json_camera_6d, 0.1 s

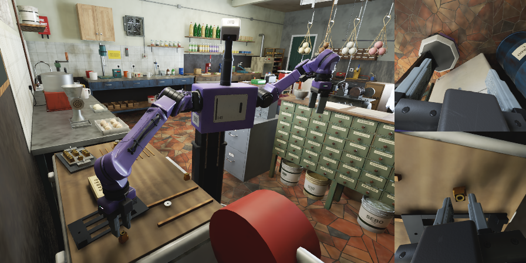R -229 289 627, -3 93 35, -56 28 -78, 28. L 548 -109 966, -3 94 35, -16 34 -93, 94. Base. Camera 562, 3 -93 -36
{"right": {"position": [-0.229, 0.289, 0.627], "rotation": [0.828, 0.224, -0.513, -0.559, 0.275, -0.782], "gripper": 0.028}, "left": {"position": [0.548, -0.109, 0.966], "rotation": [0.987, 0.087, -0.138, -0.160, 0.340, -0.927], "gripper": 0.094}, "base": [0.000, 0.000, 0.000]}

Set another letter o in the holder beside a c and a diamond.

{"right": {"position": [-0.230, 0.302, 0.632], "rotation": [0.829, 0.225, -0.512, -0.558, 0.276, -0.782], "gripper": 0.028}, "left": {"position": [0.548, -0.109, 0.966], "rotation": [0.987, 0.086, -0.138, -0.160, 0.340, -0.927], "gripper": 0.094}, "base": [0.000, 0.000, 0.000]}
